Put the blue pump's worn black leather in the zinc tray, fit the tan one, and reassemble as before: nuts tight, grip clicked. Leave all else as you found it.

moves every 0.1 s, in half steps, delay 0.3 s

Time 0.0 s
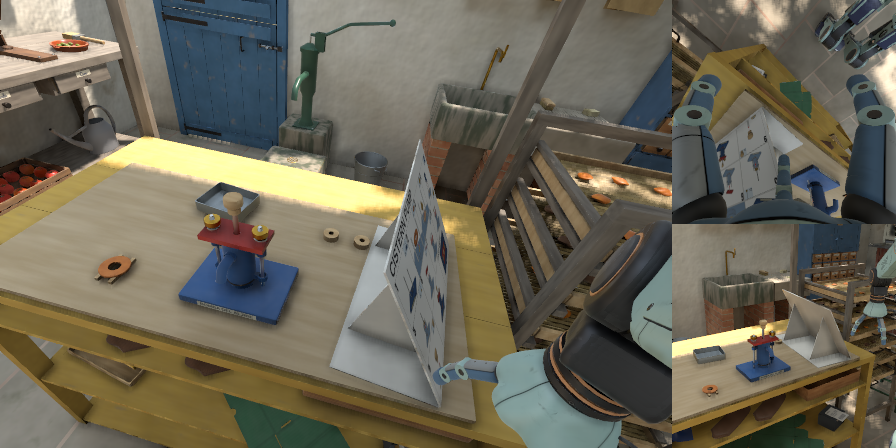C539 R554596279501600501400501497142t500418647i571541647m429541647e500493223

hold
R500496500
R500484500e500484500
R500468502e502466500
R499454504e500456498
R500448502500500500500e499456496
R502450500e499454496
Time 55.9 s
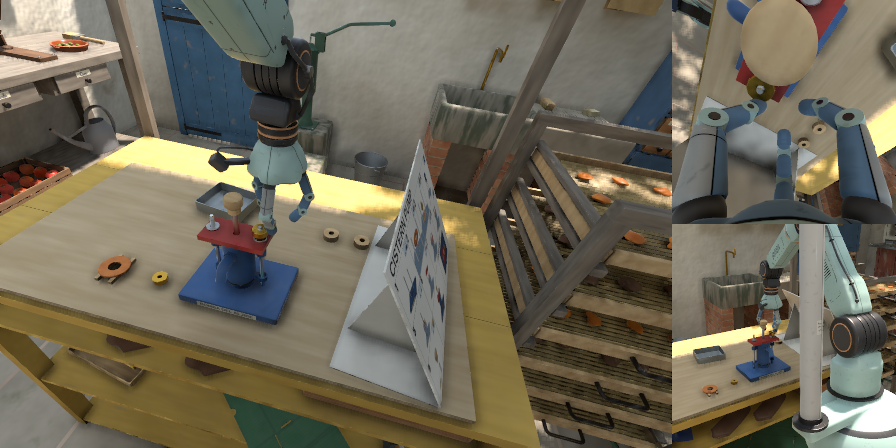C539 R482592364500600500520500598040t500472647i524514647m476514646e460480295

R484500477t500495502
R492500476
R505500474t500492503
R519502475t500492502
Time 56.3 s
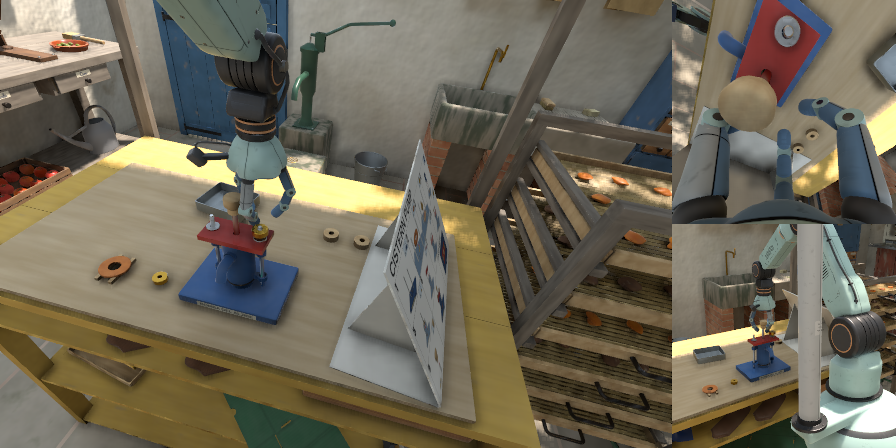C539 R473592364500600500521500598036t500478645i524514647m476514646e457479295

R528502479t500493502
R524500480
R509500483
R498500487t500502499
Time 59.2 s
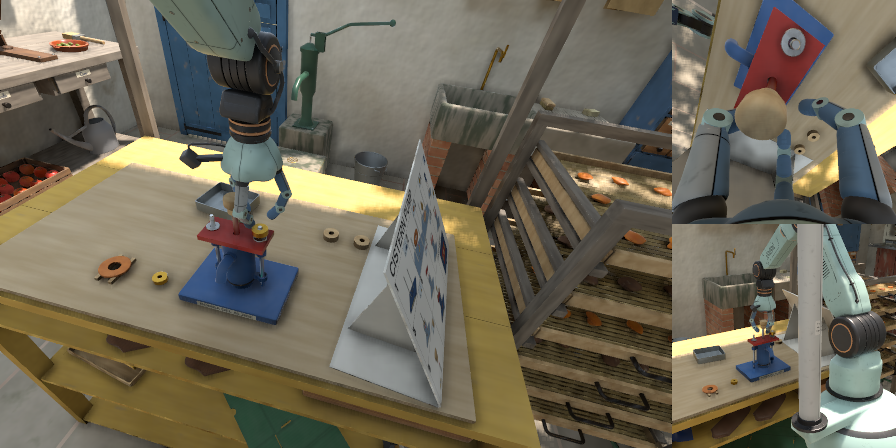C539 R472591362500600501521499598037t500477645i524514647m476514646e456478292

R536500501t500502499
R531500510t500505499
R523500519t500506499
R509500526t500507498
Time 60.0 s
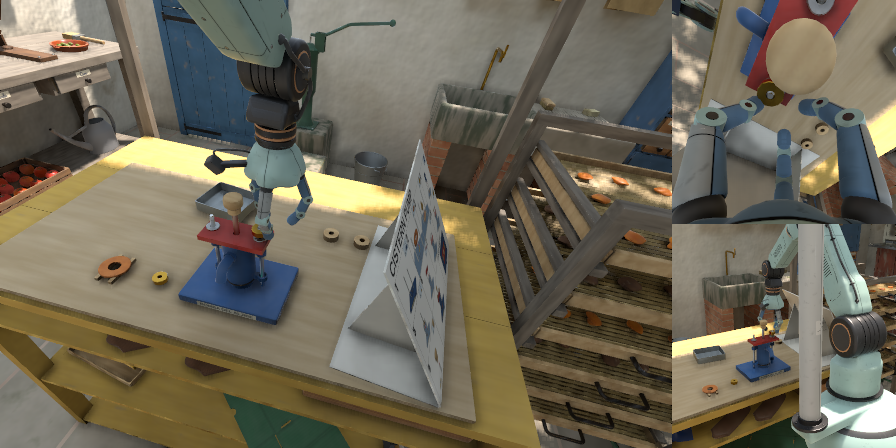C539 R482591361500600500521500598044t500466648i524514647m476514646e460479293

R457498500
R470500484t500498500
R482500476t500496501
R494500477t500494502
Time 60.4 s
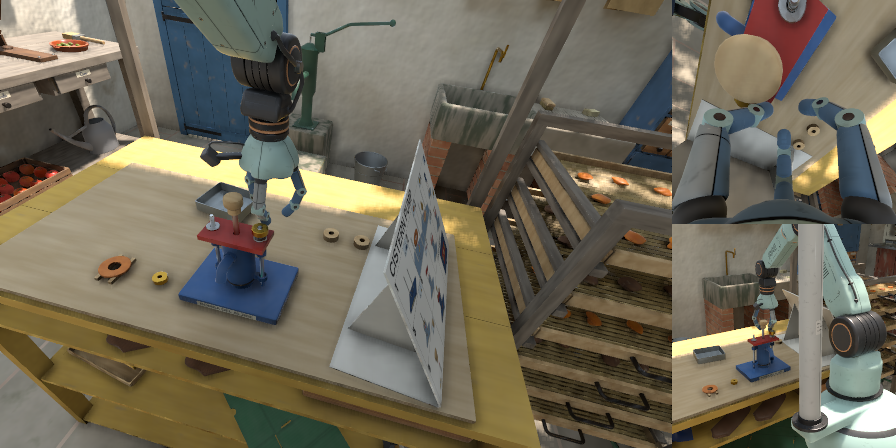C539 R477591366500600500521500598036t500478645i524514647m476514646e459480295

R504500476t500493502
R519502477t500492502
R532502480t500492502
R541500489t500497501
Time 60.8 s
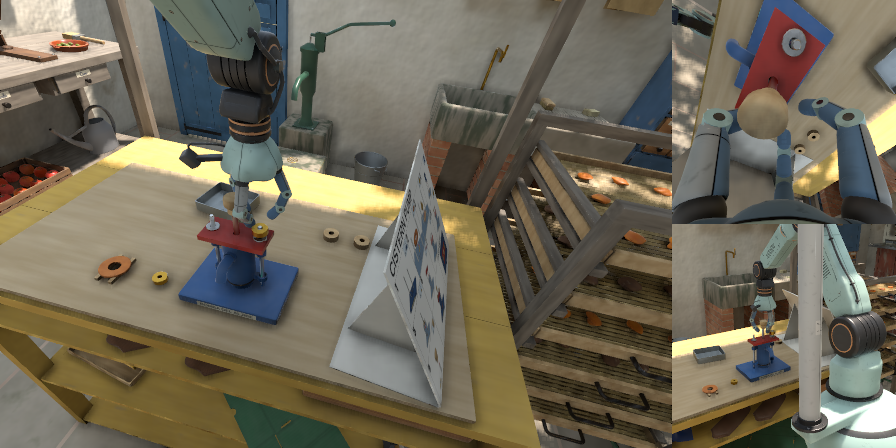C539 R472591362500600501521499598036t500478645i524514647m476514646e456478292

R538500501
R530500512t500504500
R521500518t500506499
R509500526t500507499
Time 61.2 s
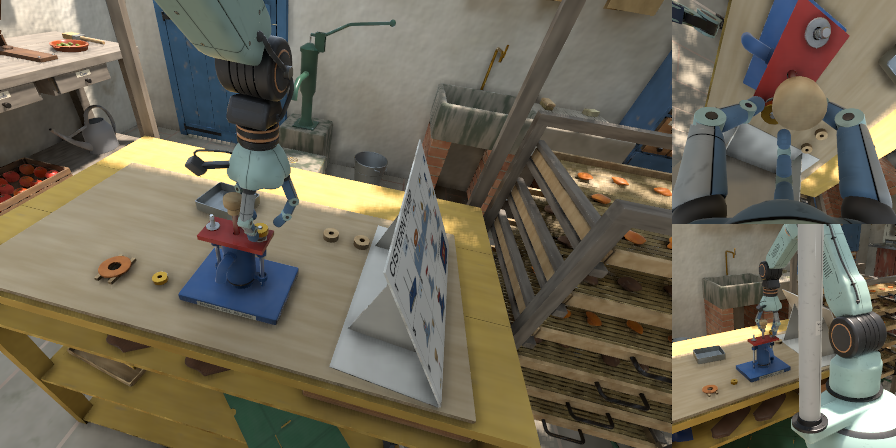C539 R477591358499600501522500598044t500466648i524514647m476514646e458477290

R496500532t500508498
R482500529t500507498
R470502521
R464500507
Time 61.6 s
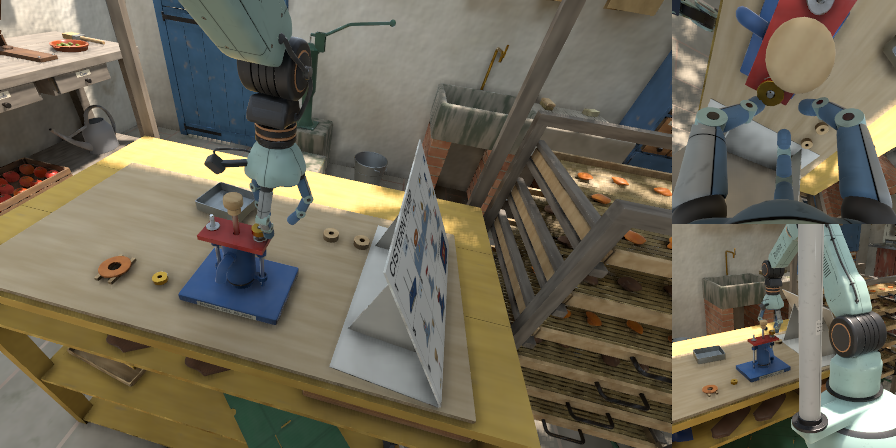C539 R482591360500600500521500598043t500467648i524514647m476514646e460479293

R466500498t500497501
R472500485t500495502
R480500476t500495502
R493500474t500494502
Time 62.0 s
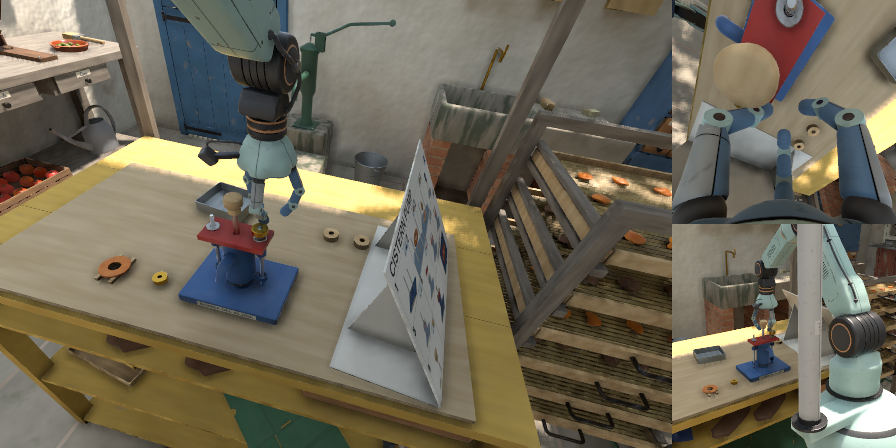C539 R477591366500600500521500598036t500477645i524514647m476514646e458480295

R505500474t500495501
R520500479
R527500485
R517500485
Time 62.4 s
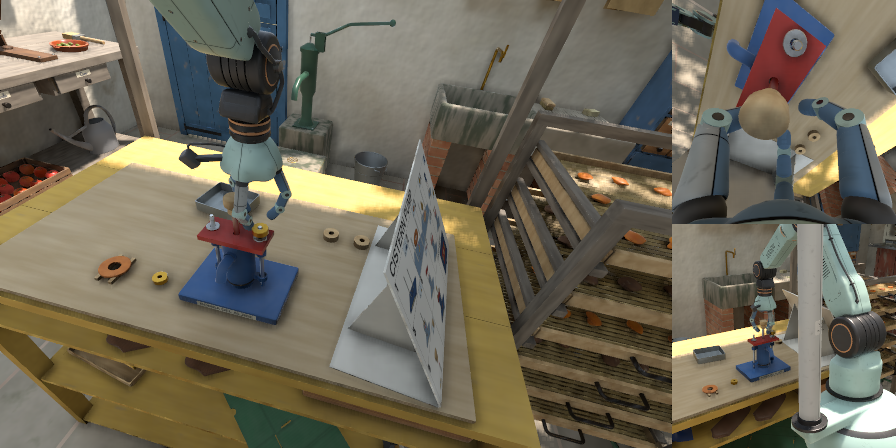C539 R472591362500600501522499598039t500473647i524514647m476514646e456478292

R505500483t500504499
R498500487t500504499
R499500494
hold
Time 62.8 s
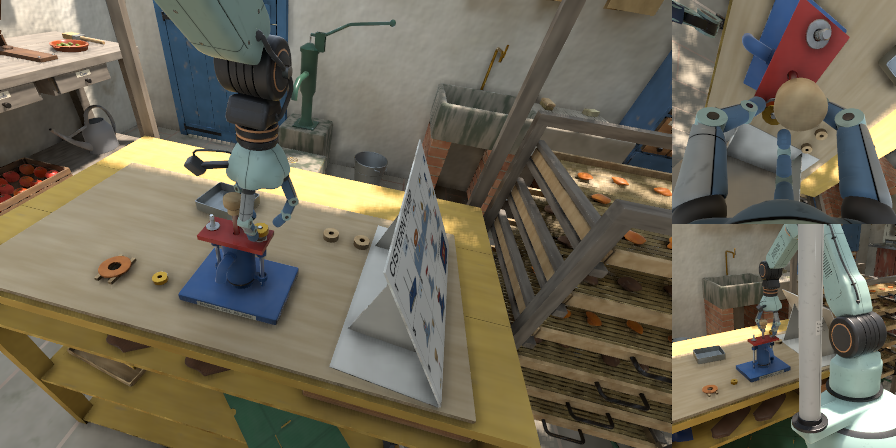C539 R476591357500600501522500598042t500468648i524514647m476514646e458476290

R500500500
hold
hold
hold
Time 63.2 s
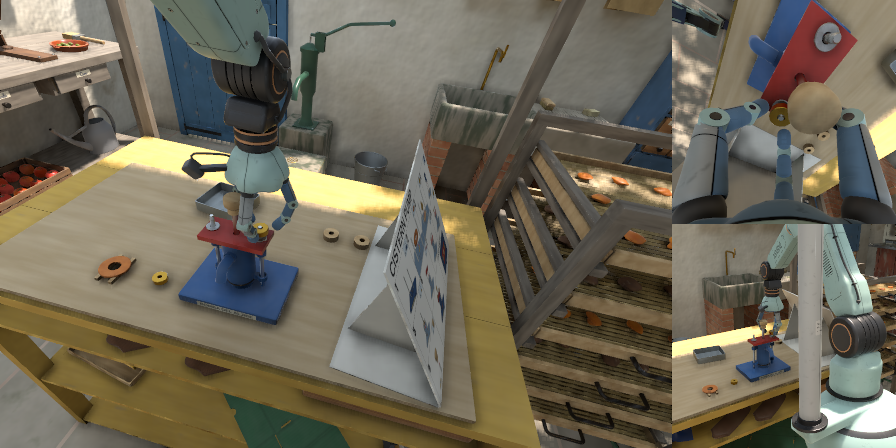C539 R476591355500600501521499598040t500472647i524514647m476514646e457475289

R500504500500516500500
R500506498500532500500
R500504498500538500500
R500500500500540500500t500506500i495497500m504497500
R498500498500534500500t500503499i497498499m502499499
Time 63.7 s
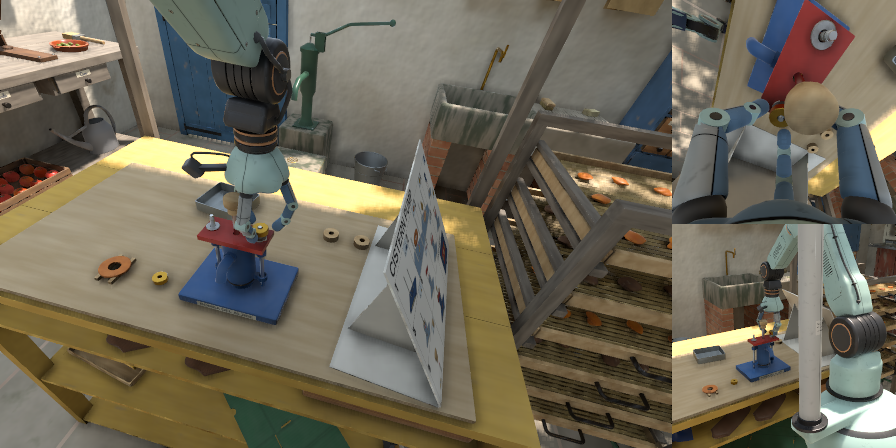C539 R476591355500600501530500596040t500472647i524514647m476514646e457475289

R499500496500526500500t500509497i488493495m511494496
R499500496500516500500t500505500i496498500m503498500
Rt500502501
Rt500502499i496497498m505497498
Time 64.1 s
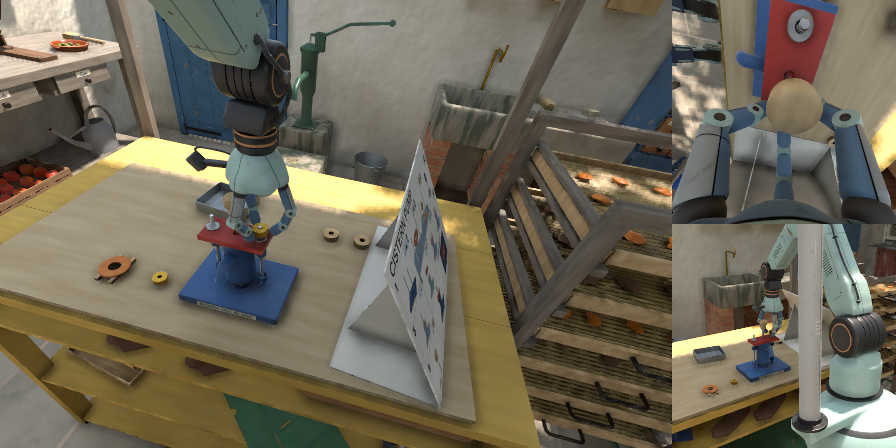C539 R475592355500600501554500584032t500476646i521512646m479512646e457475289

Rt500510494i485491491m516491491
Rt500518490i476486484m524486485
Ri478487486m523487486
R500500500500498500500t500516492
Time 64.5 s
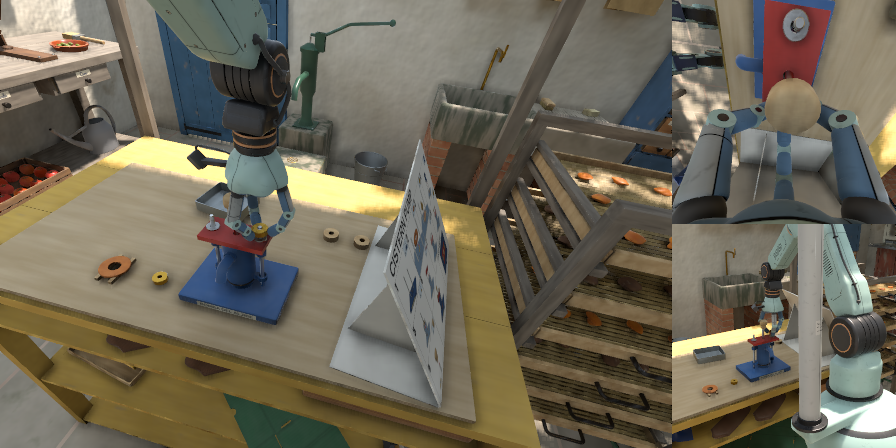C539 R475592354500600501558500581025t500479646i517510646m481511645e457475288

R500498500500492500500
R500498500500484500500
R500498500500480500500m522488487
R500496500500480500500
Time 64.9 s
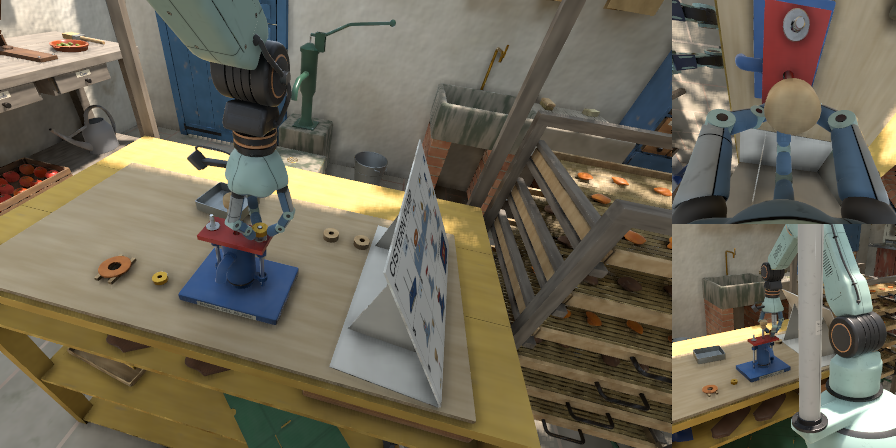C539 R475592354500600501557500582023t500480645i516509645m482510645e457475288

R500492500500484500500
R500488500500490500500
R500478498500494500500
R500468498
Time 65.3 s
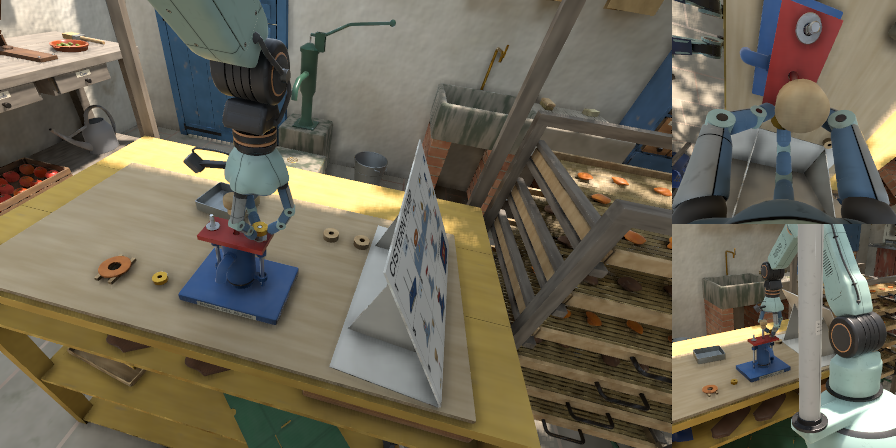C539 R475591354500600501544500590023t500480645i516509644m483510645e457475288

R500458500
R500452500
R500446500
R502446502
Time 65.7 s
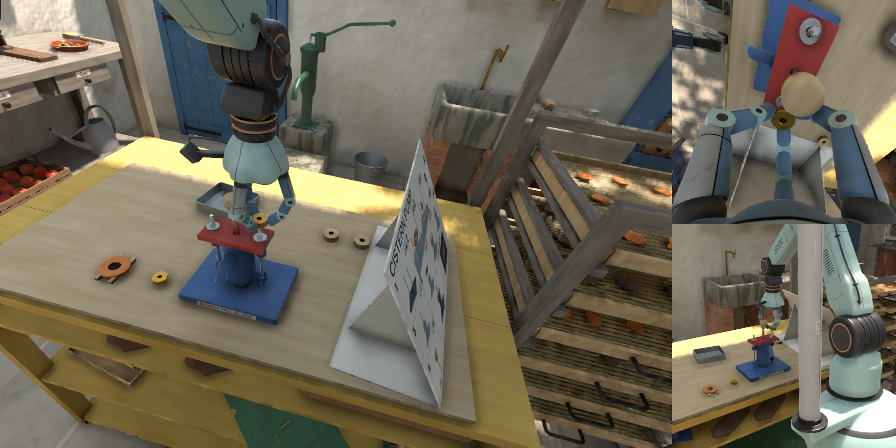C539 R475585354500600501541500591023t500480645i516509644m483510645e457473286

R511468506
R522494514500502500500
R535524521
R546546527500502500500
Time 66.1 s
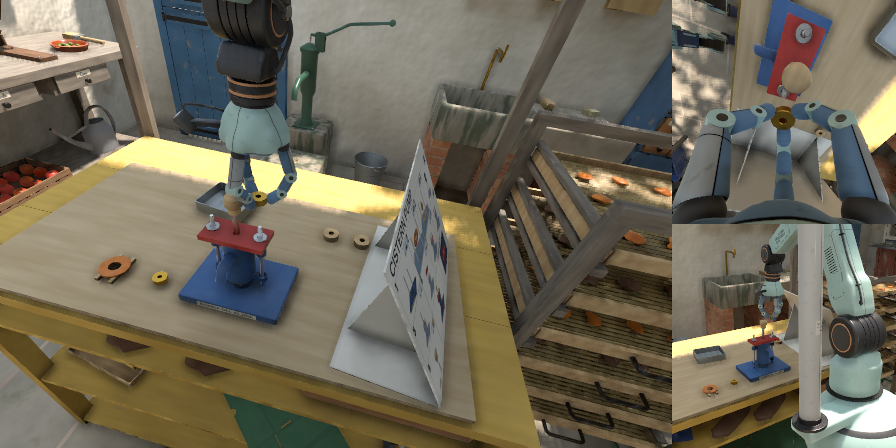C539 R476574355500600501541499591023t500480645i516509644m483510645e455470281

R553566532500504500500
R556576535
R555582533500502498500
R551586530500504498500i478489486m523489486
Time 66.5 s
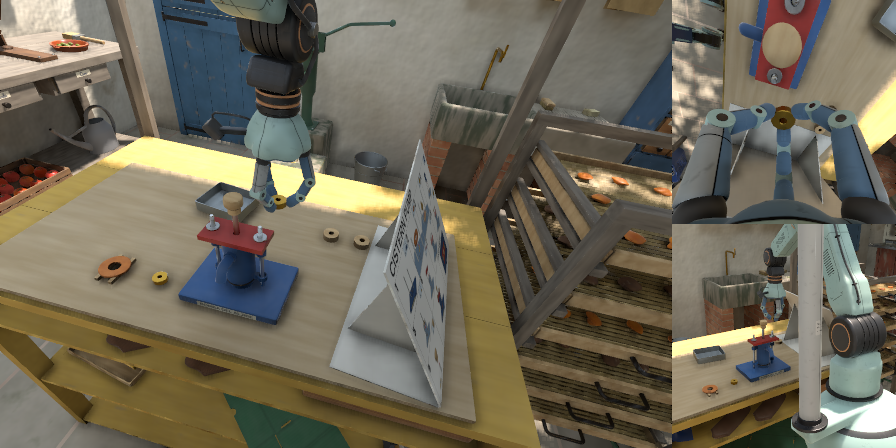C539 R483579359499600500542500591023t500480645i516509644m483510645e459474286

R544590527
R538596524502502500500
R531598518
R524592515502502498500
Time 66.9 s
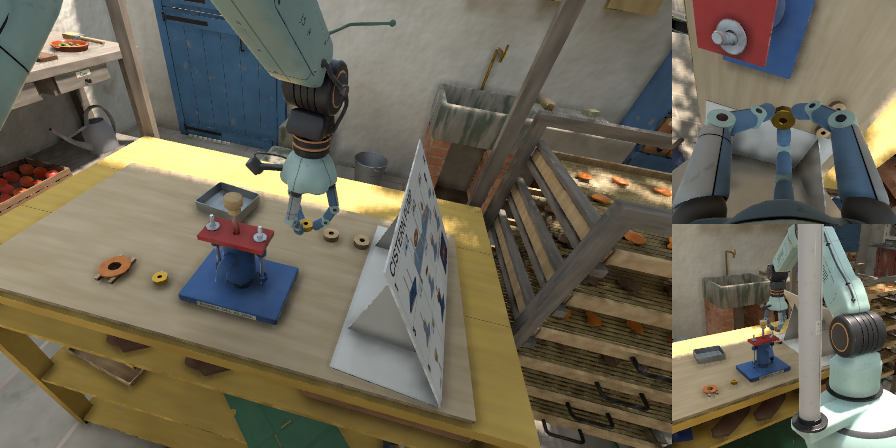C539 R496599367500600500545501589023t500480645i516509644m483510645e467486299

R516580511
R509564506
R506544503
R502528500
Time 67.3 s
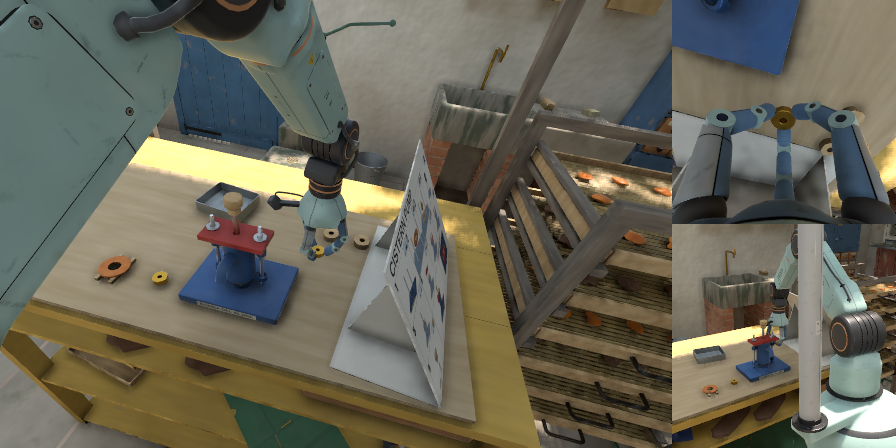C539 R502620371499600500546500589023t500480645i516509644m483510645e474500309

R500522500
R500518500t500512495i483491491m518491491
R500510502t500504498i494497497m506497497
Rt500499500i501500500m499500500
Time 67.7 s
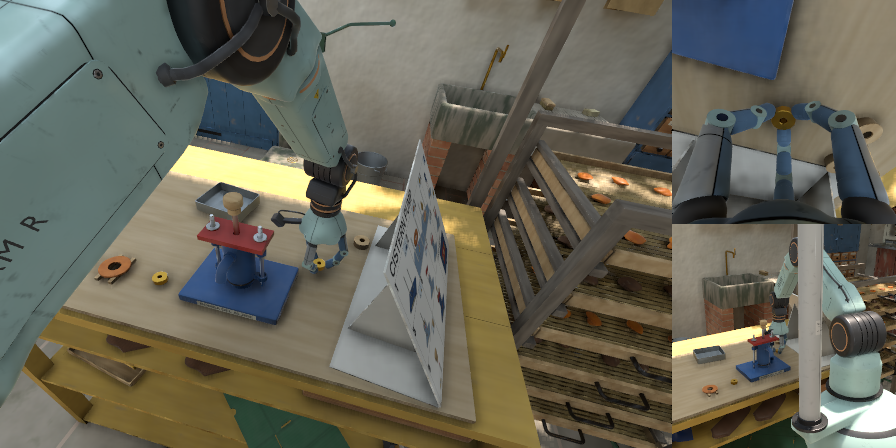C539 R503629371500600500546500589023t500480645i516509644m483510645e477507313

R500500500t500497500i503501500m498502500
Rt500497500i502501500m498501500
hold
hold
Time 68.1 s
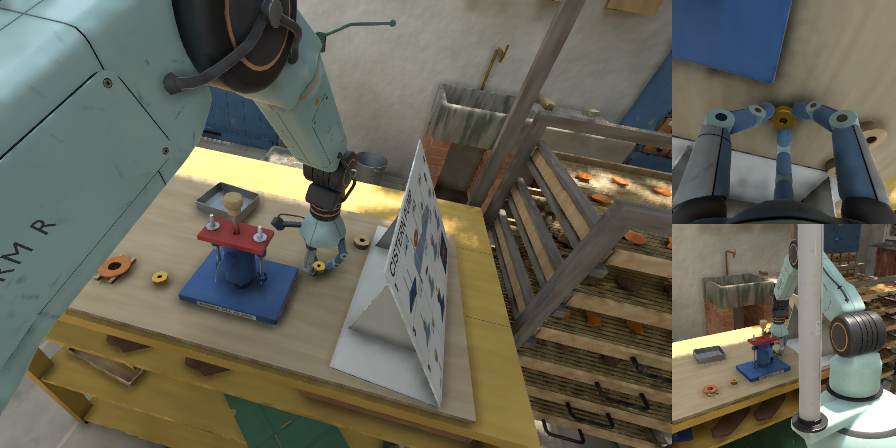C539 R503631372500600501546499589026t500479645i517510645m481511645e477509314

hold
Rt500498501i503502501m498501501
Rt500497501i504503501m497502501
Rt500497501i504503501
Rt500498501
Ri502501501
R500496500m499501501
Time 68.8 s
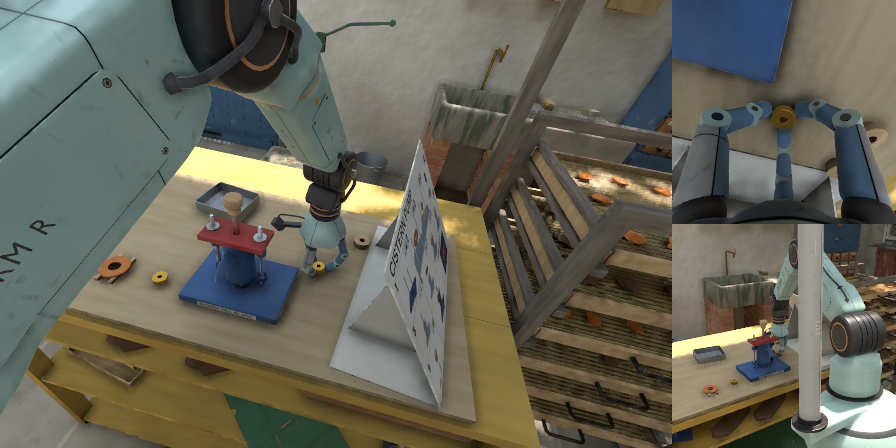C539 R503631372500600501546499589034t500475646i521512646m478512646e477509314

R500472500t500499500
R500444500t500497500i502501500m498502500
R500420498m498501500
R498410498500498500500
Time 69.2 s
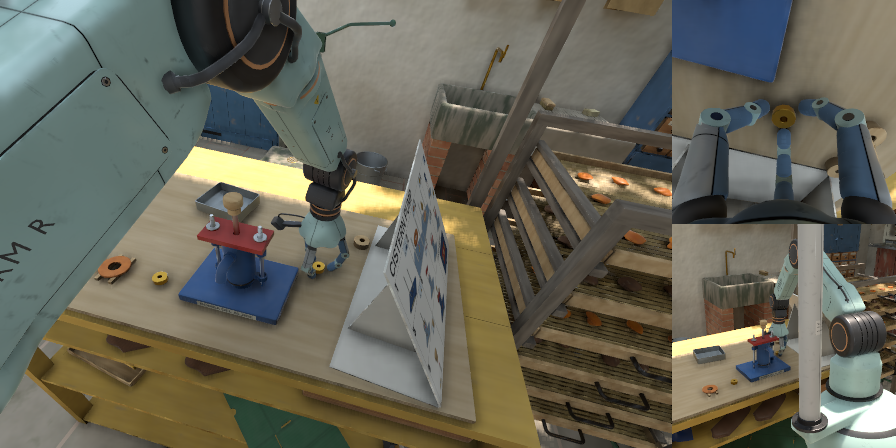C539 R503631372500600501546499589039t500473647i524514647m477513646e477509314

R487406495498488500500
R475410491498476500500
R468420488500468502500
R464430485500464502500
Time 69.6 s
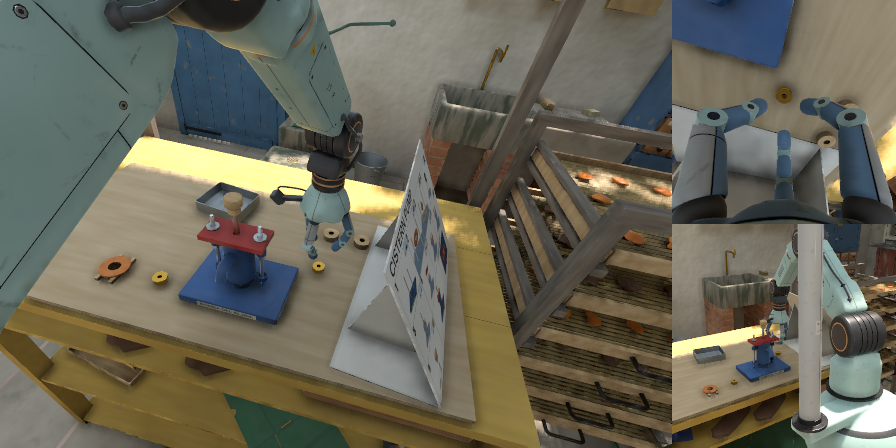C539 R503612371500600501544499590044t500470647i525515647m474515647e475499308

R462434487498464500500
R462440487498464500500
R462444487500464502500
R462446487500464502500
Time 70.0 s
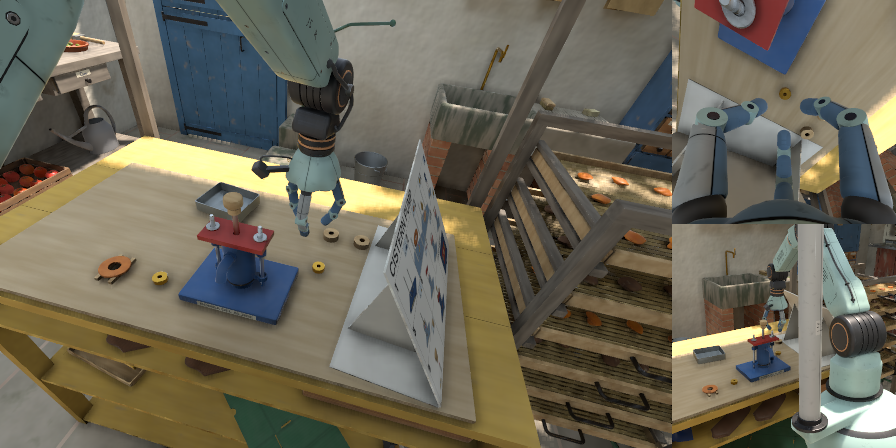C539 R496595368500600501521499598044t500470647i526515647m474515647e468487300

R462448485498462500500
R462448487498462500500
R462448487500464500500
R462452487500464502500
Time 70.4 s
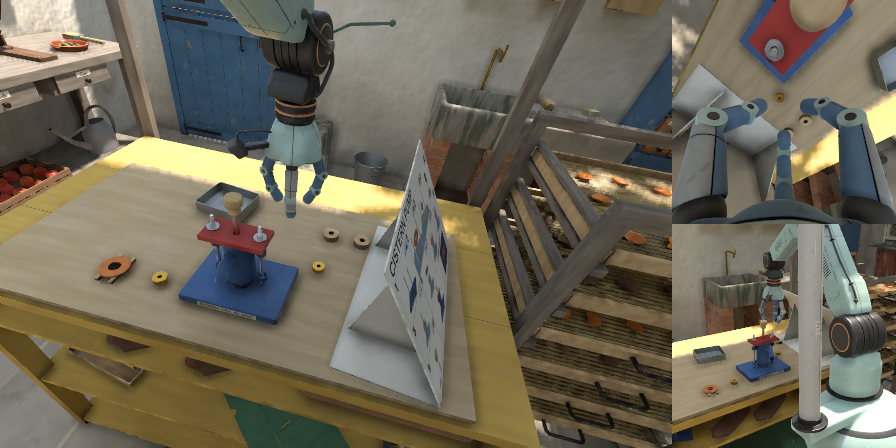C539 R487582365500600501493499600044t500470647i526515647m474515647e463480293

R464462487500464502500
R464474487500464500500
R462486487498464500500
R462494487498464500500
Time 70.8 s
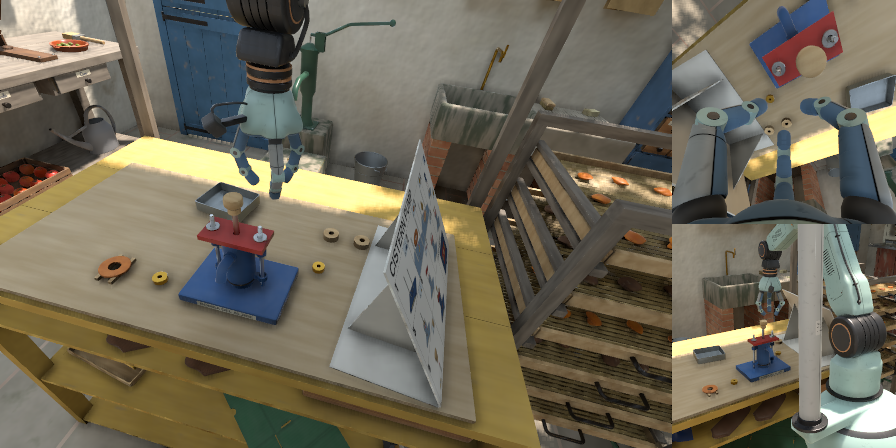C539 R479571362500600501465499594044t500470647i526515647m474515647e457474286

R464500487500464502500
R466502487500466502500
R472502489500474500500
R479500492500480500500
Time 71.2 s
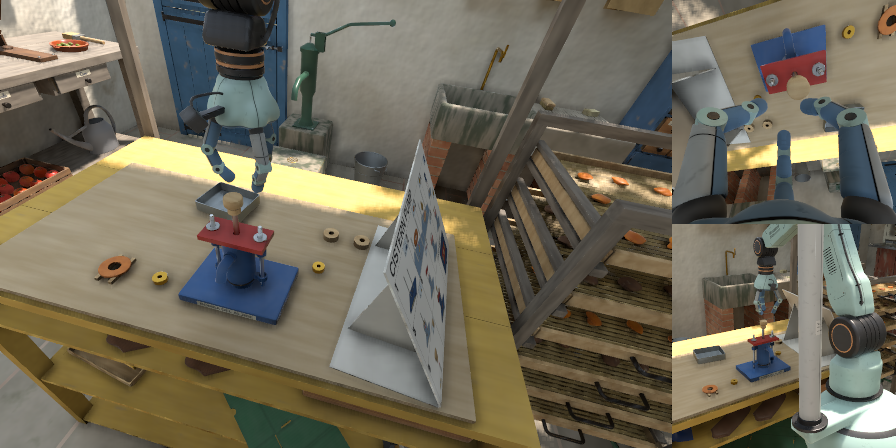C539 R470569359500600501441500580044t500470647i526515647m474515647e453471282

R489500496
R496500499500496500500
R500500500
hold
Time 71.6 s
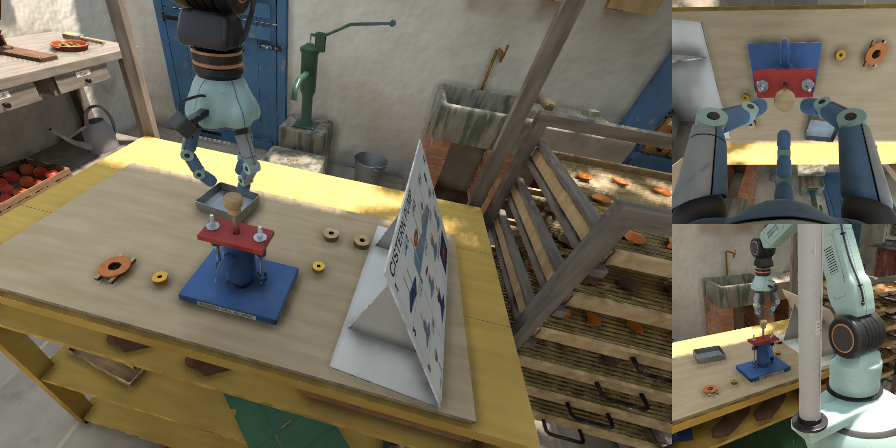C539 R465569357500600501427500568044t500470647i526515647m474515647e451469279

hold
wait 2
R500520500
R498542498t500506500i495497500m505497500
R498546498t500504499i496497499m504498499
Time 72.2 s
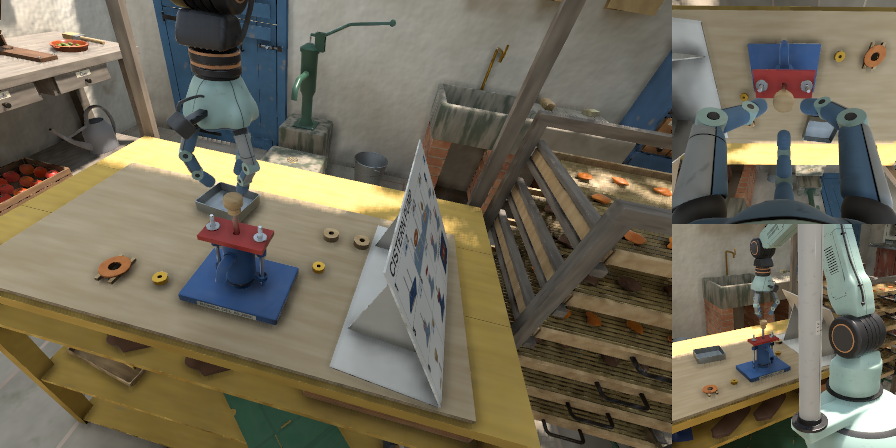C539 R464569357500600501426500567044t500470647i526515647m474515647e451469279

R500538498t500514495i482489492m518490492
R500522500t500504500i496497500m504498500
R500508500i499500502m497502502
Rt500507498i490494496m510494496
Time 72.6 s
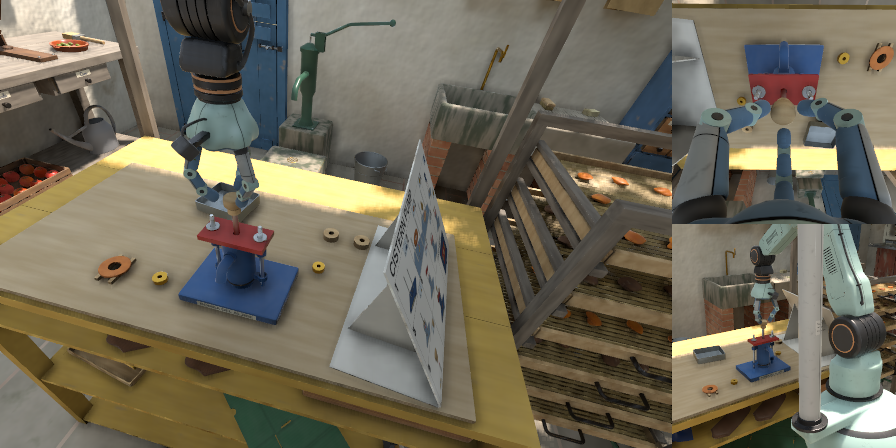C539 R464577356500600501426500567034t500474646i522512646m478513646e451470281

Rt500521489i474485482m528484482
Rt500525485i469482475m533481474
Rm532481475
Rt500525485i469483476m532481475
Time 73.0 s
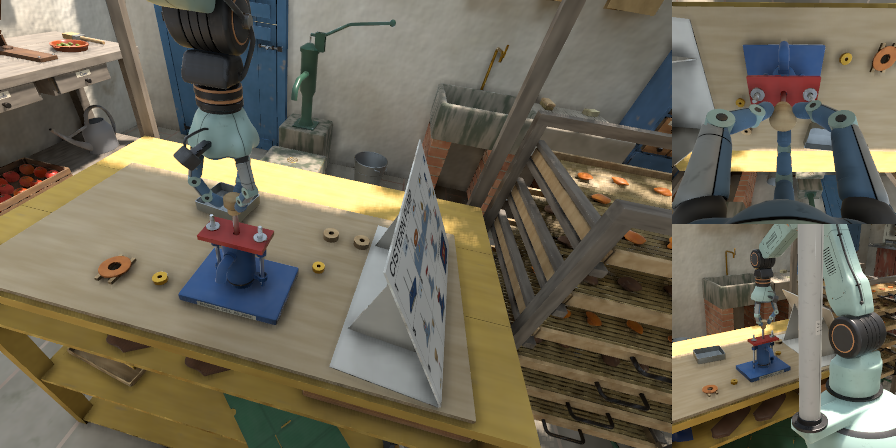C539 R464579356500600501426500567025t500479646i517509645m482511645e452471283

R500494500t500525485i468483475m532480474
R500490500t500526484i468483474m533480473
R500484500i467482473m533479472
R500476500m534479472
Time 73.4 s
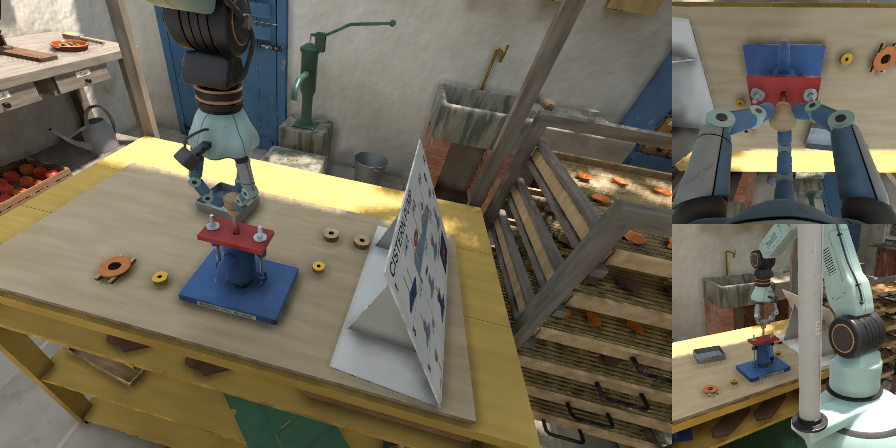C539 R464579356500600501426500567023t500480645i516509645m483511645e452471283

R500460500t500527483i466481471m534479470
R500448500
R500450500
R500460500
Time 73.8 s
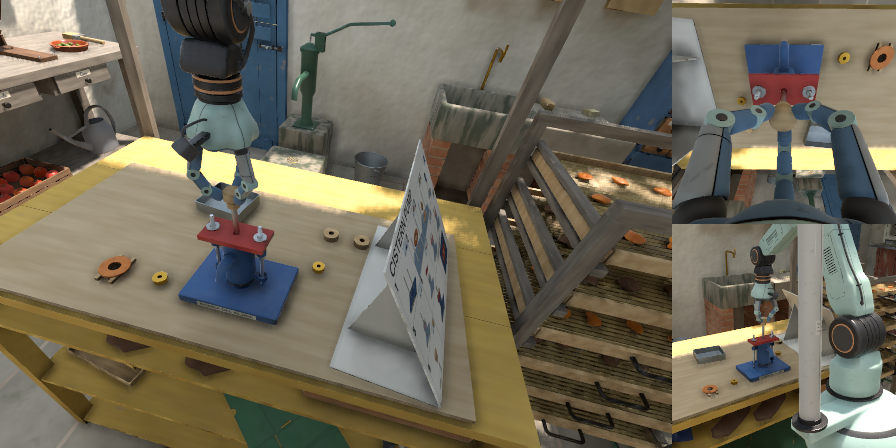C539 R464575356500600501426500567023t500480645i516509645m483511645e451470281

R500468500
R500466500
R500462500
R500460498
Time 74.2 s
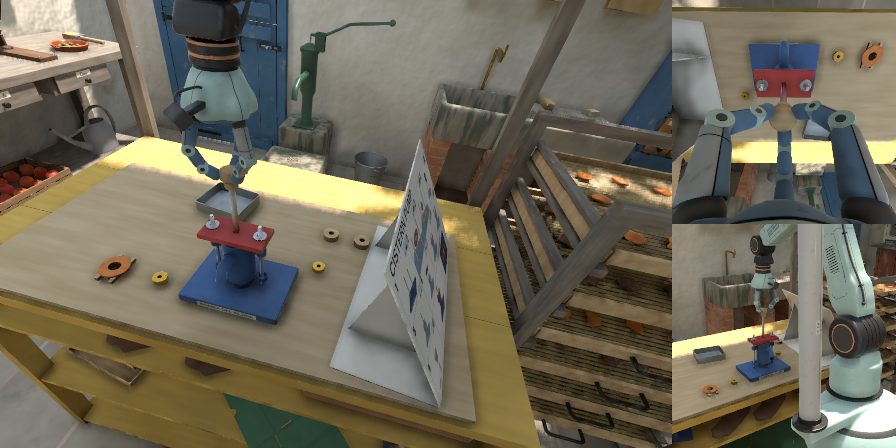C539 R464566356500600501426500567023t500480644i516509644m483511645e451468277

R500460498
R500460500
R500456500
R500452500
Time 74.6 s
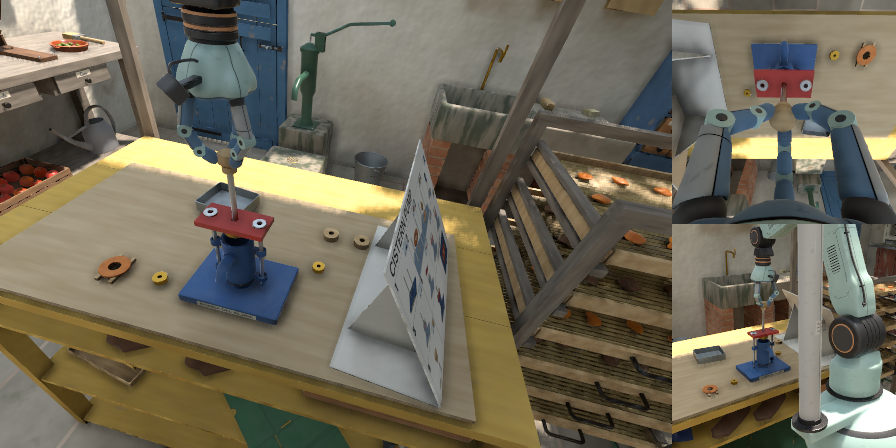C539 R464558356500600501426500567023t500480644i516509644m483511645e450467275

R500468498
R498488498
hold
R500496500i466482472m534478471
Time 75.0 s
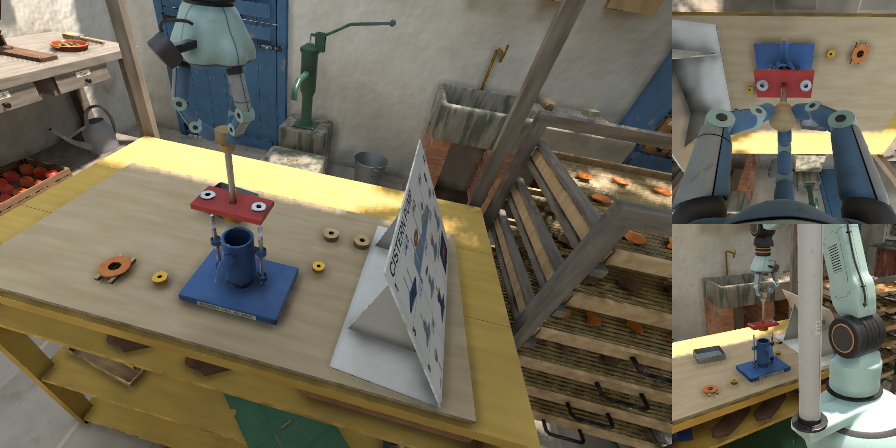C539 R464549356500600501426499567023t500480644i516509644m483511645e450466273

hold
hold
hold
R502484509
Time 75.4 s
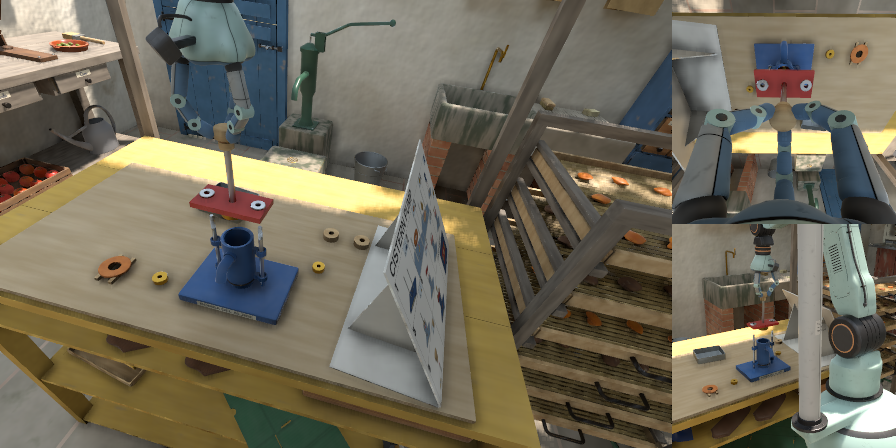C539 R464549356500600501426500567023t500480644i516509644m483510645e450466272

R506476520
R511494537
R515520552
R518536556
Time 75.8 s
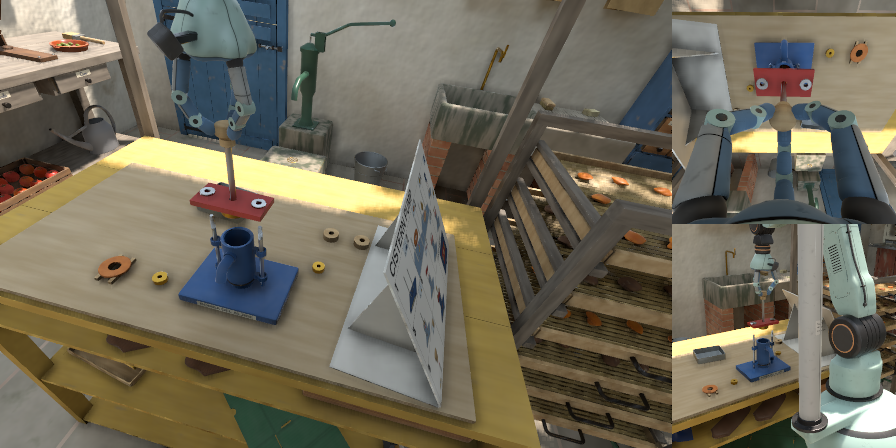C539 R465548358500600501426500567023t500480644i516509644m483510645e450466273

R518546554
R515562550
R512576545
R511584541
